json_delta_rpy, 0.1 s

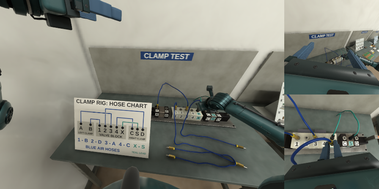R 529 -430 159, 61 -27 -74, -6 -95 30, 13. L 441 66 602, 67 -72 -18, -74 -68 -3, 110. Base. Camera 117 -8 578, 81 -7 -58, -9 -100 0

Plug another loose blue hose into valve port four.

{"right": {"position": {"x": 13.1, "y": 2.9, "z": -3.5}, "rotation": {"roll": 4.4, "pitch": -1.0, "yaw": -1.9}, "grip": 0.00}}
